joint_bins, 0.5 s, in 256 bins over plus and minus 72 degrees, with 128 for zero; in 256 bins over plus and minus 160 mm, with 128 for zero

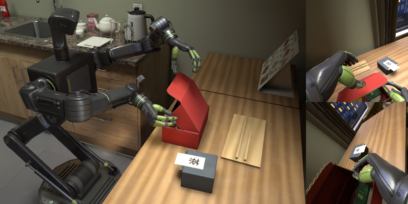R joints 104 19 -106 106 -150 96 17, 602 -53 129, 90 35 -25, 31 -93 -18, 0, tips 15 40 125, 24 52 125, 6 55 125, -10 43 56, -22 42 51. L joints 105 27 -64 82 67 -75 60, 602 48 299, 26 -41 -87, -96 0 -29, 67, tips 15 -6 125, 21 -88 126, 4 -88 126, -13 -88 122, -27 -90 109. Torso joints 248. Base. Camera 899 -929 755, -35 78 -51, 91 41 1

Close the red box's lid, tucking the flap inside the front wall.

128 128 128 128 128 128 128 0 128 128 128 128 128 128 128 128 128 128 128 128 128 128 128 128 117 123 118 129 134 116 185 128 128 128 128 128 128 128 128 128 128 128 128 128 128 128 127 128 128 128
